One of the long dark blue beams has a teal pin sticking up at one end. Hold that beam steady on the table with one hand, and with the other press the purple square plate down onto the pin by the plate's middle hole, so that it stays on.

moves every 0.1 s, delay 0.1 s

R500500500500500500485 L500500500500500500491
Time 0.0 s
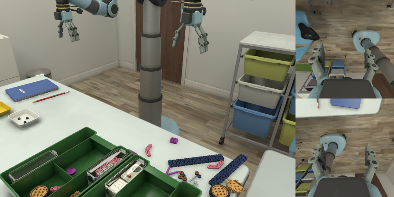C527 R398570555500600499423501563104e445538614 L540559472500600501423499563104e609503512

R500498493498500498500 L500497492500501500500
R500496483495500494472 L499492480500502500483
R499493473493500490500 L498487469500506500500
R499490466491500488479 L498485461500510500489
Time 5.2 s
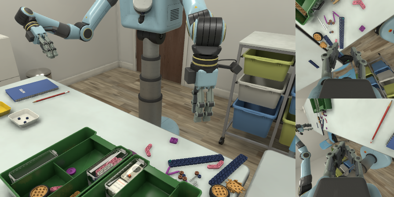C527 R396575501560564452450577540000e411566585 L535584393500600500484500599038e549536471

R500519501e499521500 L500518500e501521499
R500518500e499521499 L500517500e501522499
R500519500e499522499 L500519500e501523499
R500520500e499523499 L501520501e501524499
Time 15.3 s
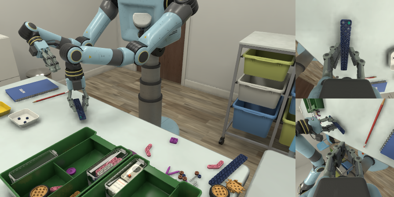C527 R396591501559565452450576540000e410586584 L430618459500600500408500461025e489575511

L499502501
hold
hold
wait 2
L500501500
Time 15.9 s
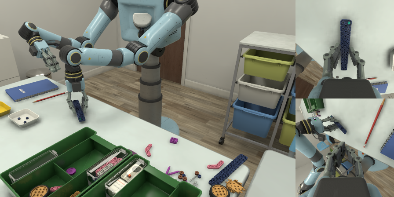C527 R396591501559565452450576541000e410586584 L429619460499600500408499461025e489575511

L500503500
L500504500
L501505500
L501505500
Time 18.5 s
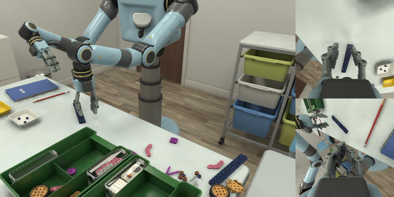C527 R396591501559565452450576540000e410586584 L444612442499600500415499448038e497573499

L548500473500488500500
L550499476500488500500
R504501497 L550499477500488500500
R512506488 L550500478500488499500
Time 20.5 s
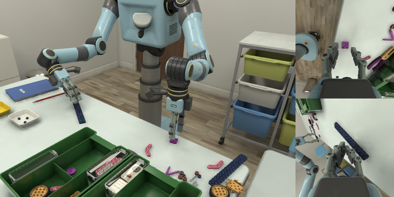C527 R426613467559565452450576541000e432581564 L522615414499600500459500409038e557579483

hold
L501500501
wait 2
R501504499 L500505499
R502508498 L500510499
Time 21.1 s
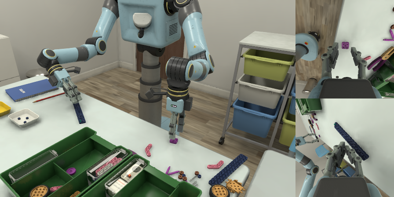C527 R426613467559565452450576541000e432581564 L522616414499600500459500409038e557579483

R503510497 L500513500500500499500
R502508498499501500500 L500511500
R501507500 L500509500
R500506500 L500506500
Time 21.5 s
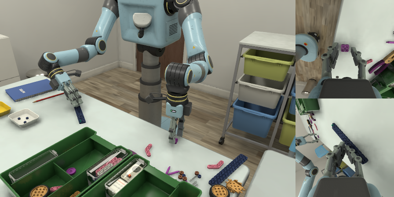C527 R427617466559564452450577541000e432581564 L522621413500600500459500409038e556580484

L500503500
hold
hold
L501500501500500500462
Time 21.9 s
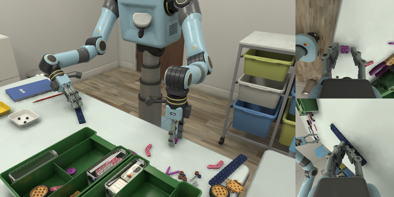C527 R427619466559564451450577540000e432581564 L522622413500600500459500409038e556580484

hold
hold
hold
hold
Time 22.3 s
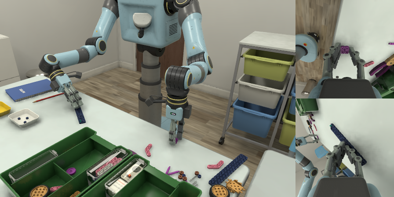C527 R427619466559564451450577541000e432581564 L522622413500600500459500409026e556580484

hold
R500501501 L500497500
R500503501 L500492500
R500504500 L500486500
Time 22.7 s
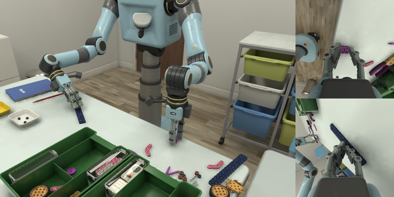C527 R427619466559564451450577540000e432581564 L522622413500600500459500409026e556580484

R500503500 L500483501
R500505500 L499482500
R500506500 L499481500
R500506500501500500500 L499485500
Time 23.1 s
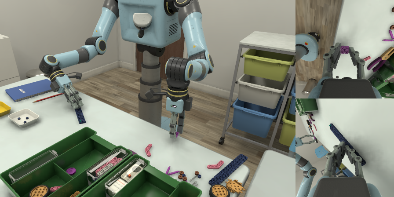C527 R427620466559564451450577540000e432581564 L522615413500600500459500409026e556579483

L500493500
hold
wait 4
L499500499
hold
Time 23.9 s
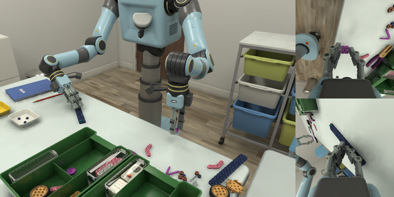C527 R427620466560564451451577540000e431581564 L522612414500600500459500409026e556578482

hold
L500500499
hold
L498500499
L486500501500503500500
L471500502500507500500
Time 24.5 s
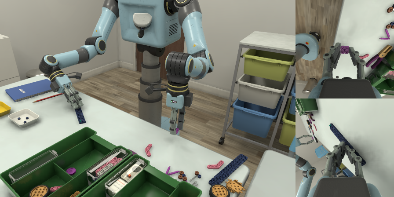C527 R427620466560564451451577540000e431581564 L522612413500600500459500409026e556577481

L459499503500510500500
L453499503500512500500
L450499505500513500500
L447499508500513500500
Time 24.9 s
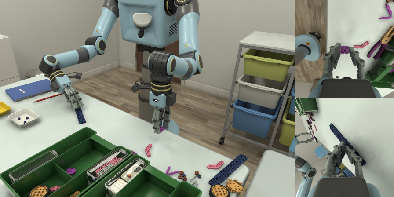C527 R427620466560564451450577540000e431581564 L507611415500600500447500415026e543578482

L446499510500513500500
L446500512500514500500
L447500514500514500500
L448500515500514501500
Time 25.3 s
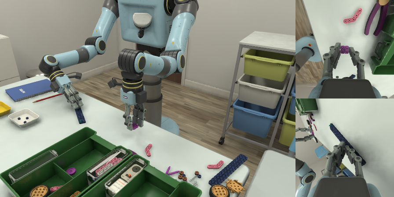C527 R427620466560564451451577540000e431581564 L485611419500600500432501427026e524576484

L448500515500514501500
L448500516500513501500
L448501518500513500500
L450501520500514500500
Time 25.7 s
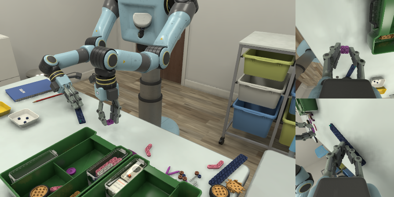C527 R427620466560564451451577540000e431581564 L463611427500600501418500442026e509572489

L454500522500513501500
L460501523500511501500
L467504520500507501500
L473508516
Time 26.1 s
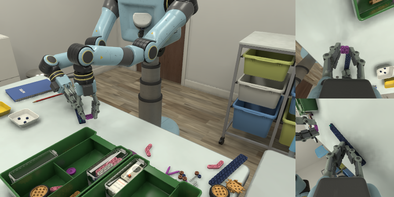C527 R427620466560564451451577540000e431581564 L444611436500600501409500459026e496566494

L483511510
L490512505500500500500
L495508501
hold
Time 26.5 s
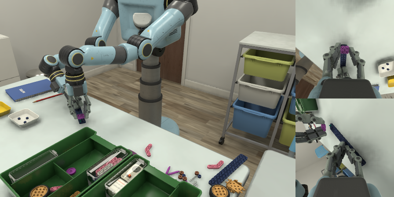C527 R427620466560564451451577540000e431581564 L436615441500600501408500461026e492564497

hold
hold
hold
L499502500
L498505501
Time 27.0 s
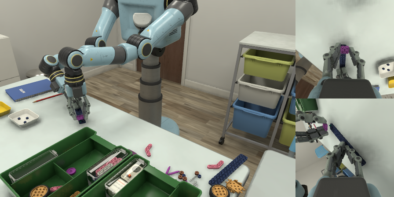C527 R427620466560564451451577540000e431581564 L435616442500600500408500461026e492564497

L498507501
L499508500
L500508499
L500507499
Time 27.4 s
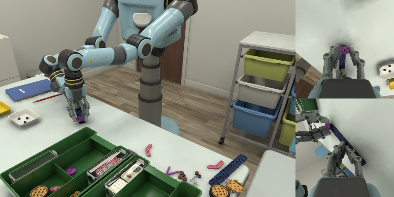C527 R427620466560564451451577540000e431581564 L434619442500600501408500461026e491564497

L501508500
L501507500
L500506500
hold
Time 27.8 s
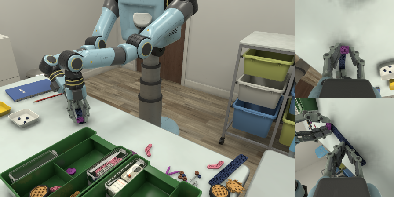C527 R427620466560564451450577540000e431580564 L434619442499600500408500461026e492564497

L500505500
hold
hold
hold
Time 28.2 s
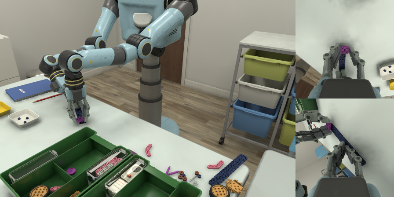C527 R427620466560564451450577540000e431581564 L434619442500600500408500461026e491564497

hold
hold
L501505500
hold
hold
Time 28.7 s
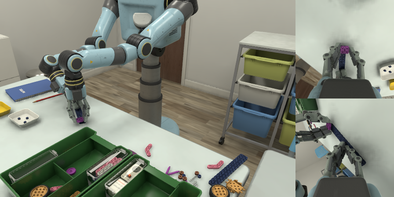C527 R427620466560564451450577540000e431581564 L434619442500600500408500461026e492564497

L502505501
hold
hold
L501506500
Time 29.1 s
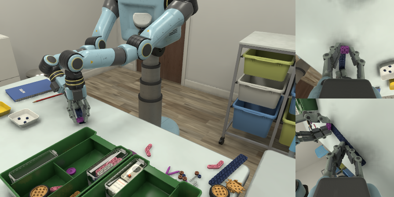C527 R427620466560564451451577540000e431581564 L434619442499600500408499461026e492565497

hold
hold
hold
hold
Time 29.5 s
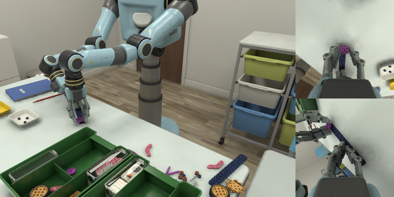C527 R427620466560564451451577540000e431581564 L434619442499600500408499461026e492564497

hold
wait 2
L501501500
hold
L501501500
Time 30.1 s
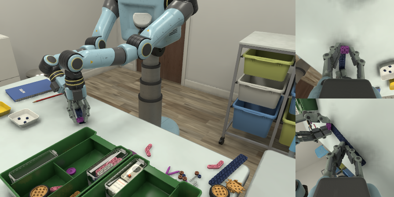C527 R427620466560564451451577540000e431581564 L435619442499600500408500461026e492564497

hold
hold
hold
hold
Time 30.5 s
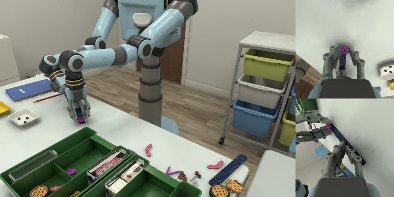C527 R427620466560564451451577540000e431581564 L435619442500600500408500461026e492565497

L500501500
L500503500
L500505500
L500506500
L501506500
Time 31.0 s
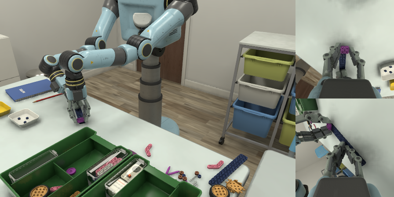C527 R427620466560564451451577540000e431581564 L435619442499600500408500461026e492565497

hold
hold
L501504501
L501505501
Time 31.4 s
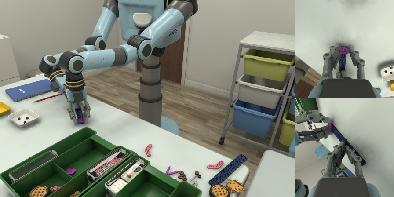C527 R427620466560564451451577540000e431581564 L435620442499600500408499461026e492565497

hold
L501506500
hold
hold
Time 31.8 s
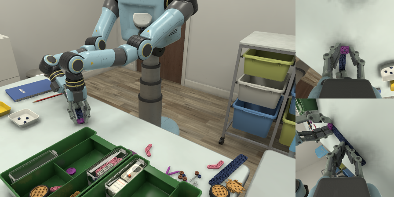C527 R427620466560564451450577540000e431581564 L435620442499600500408499461026e492565497

L500502500
L501502500
L501501500
L501499500
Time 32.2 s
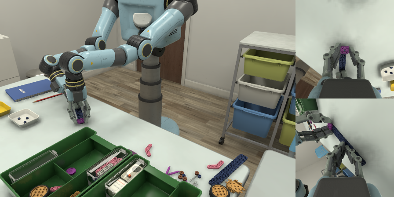C527 R427620466560564451451577540000e431581564 L435620442499600500408499461026e492565497

hold
hold
L500499500
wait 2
L500500500500500500520
R500505501 L500501501
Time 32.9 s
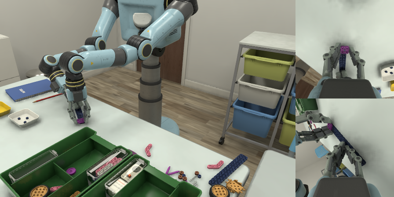C527 R427620466560564451450577540000e431581564 L435620442500600500408500461026e492565497

R499498501 L498500506
R497489502 L495498513
R494477504 L493498519
R489471506 L493498523
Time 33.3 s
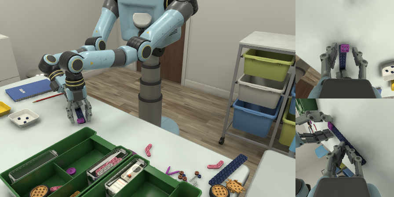C527 R427618466560564451451577541000e431581564 L434620445499600501408500461046e492567499

R481471509503500503500 L492500525
R474472511506500507510 L491501523500500499500
R469472513508500510509 L492502521
R466474514510500512526 L495503517
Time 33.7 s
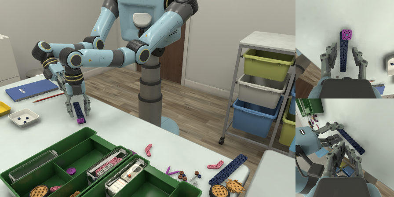C527 R419606470556569454447573544000e428579564 L431620454500600500408500461046e490572507

R466476514510500513500 L497505511
R469479513509499512500 L498507505
R481486508506500507500 L499505502
hold
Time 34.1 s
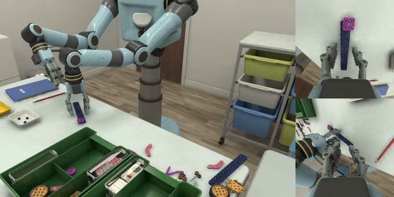C527 R405596476543583464436556552026e422572561 L429622459500600500408500461046e489574511

R500500501
L500500500500501500460
L500500500500501500460
L501500501500500500460
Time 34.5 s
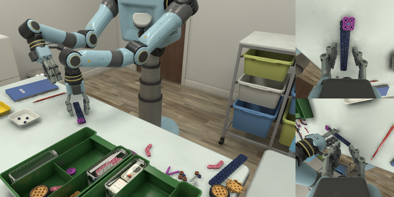C527 R404595477541584466435553554026e421571560 L429622459500600500408500461044e489574511

L501500501500500500465
hold
hold
R499498501501500501517
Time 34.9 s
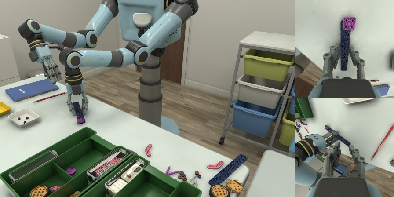C527 R404595477541585466435553554026e421571560 L429622459500600500408500461025e489575511

R491493504503500504500 L500495500
R483488507505500506533 L500490500
R482487508505500506500 L500485500
R485489507504500506500 L500482500
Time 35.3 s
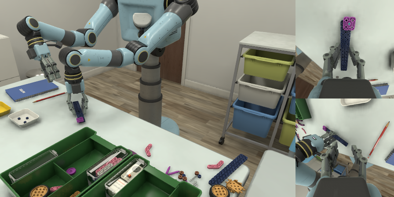C527 R400592478537588469432548556048e420568559 L429620459500600500408500461025e489574511

R492494504 L500481500
L501482500
L501488500
hold
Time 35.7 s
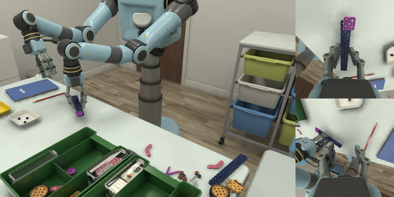C527 R396589480533590473430543557059e418565559 L429613459500600500408500462025e488573510

hold
L500500501
L501499499
L506495492499505500500
L512490483498510501500
